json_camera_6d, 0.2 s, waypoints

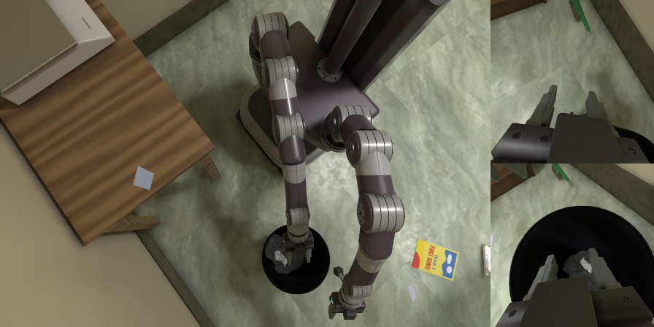R 189 340 1113, 11 81 57, -99 15 -3, 56. L 316 499 1038, 0 70 71, -100 0 0, 52. Camera 1477, 0 -18 -98
{"right": {"position": [0.189, 0.340, 1.113], "rotation": [0.115, 0.564, -0.818, -0.988, 0.153, -0.033], "gripper": 0.056}, "left": {"position": [0.316, 0.499, 1.038], "rotation": [0.004, 0.711, -0.703, -1.000, 0.003, -0.003], "gripper": 0.052}}

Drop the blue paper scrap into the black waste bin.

{"right": {"position": [0.165, 0.306, 1.042], "rotation": [0.119, 0.561, -0.819, -0.987, 0.153, -0.038], "gripper": 0.056}, "left": {"position": [0.316, 0.498, 1.038], "rotation": [0.004, 0.711, -0.703, -1.000, 0.004, -0.003], "gripper": 0.052}}
